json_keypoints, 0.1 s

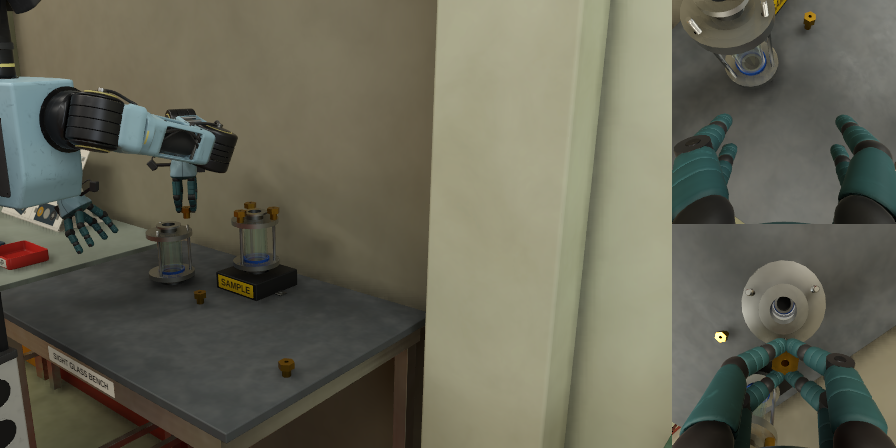R 509 -28 204, -1 0 -100, 79 61 -1, 0, tips 19 -3 130, 19 9 130, -19 8 131, -19 -6 131. L 352 138 135, 18 -49 -85, -94 -35 1, 108, tips 19 62 131, 19 -62 131, -19 -62 131, -19 62 131. Base. Camera -738 -1191 617, 84 48 -27, 50 -87 0
{"right": {"points": [510.4, -27.7, 323.7, 501.4, -33.8, 203.7, 517.2, -21.7, 203.6], "thumb": [19.1, -3.4, 130.2], "index": [18.6, 8.5, 130.5], "middle": [-18.6, 7.6, 130.7], "ring": [-18.6, -6.3, 130.5]}, "left": {"points": [330.7, 197.7, 236.7, 292.8, 115.9, 135.0, 412.1, 161.0, 134.2], "thumb": [18.5, 61.8, 131.2], "index": [18.6, -62.1, 131.3], "middle": [-18.6, -62.1, 131.4], "ring": [-18.6, 62.1, 131.3]}, "base": [0.0, 0.0, 0.000]}

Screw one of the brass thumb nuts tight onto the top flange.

{"right": {"points": [510.9, -27.3, 313.5, 503.2, -33.7, 193.5, 519.0, -21.5, 193.5], "thumb": [18.1, 3.7, 126.6], "index": [18.6, -3.5, 125.0], "middle": [-18.6, -5.0, 124.5], "ring": [-18.6, 6.2, 124.2]}, "left": {"points": [330.7, 197.2, 236.8, 292.7, 115.5, 135.0, 412.2, 160.6, 134.3], "thumb": [18.5, 61.7, 131.1], "index": [18.6, -61.9, 130.6], "middle": [-18.6, -61.9, 130.7], "ring": [-18.6, 62.0, 131.3]}, "base": [-0.1, 0.0, 0.000]}
